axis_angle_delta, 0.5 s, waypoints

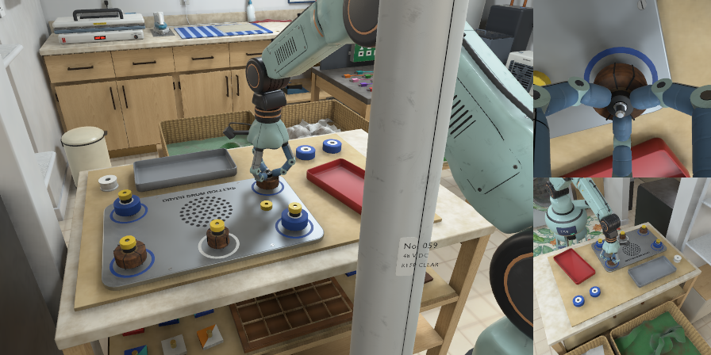R 513 286 52, 0 0 -100, 84 -54 0, 19, tips 0 -20 132, 14 8 132, -14 8 132. Base. Camera -303 317 524, 86 -3 -50, -4 -100 0

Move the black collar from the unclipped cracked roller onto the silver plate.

position: -2.1 2.7 2.0; gripper: 0.4; thumb: 0.0 0.4 -0.2; index: -0.6 -0.4 -0.4; middle: 0.6 -0.3 -0.4
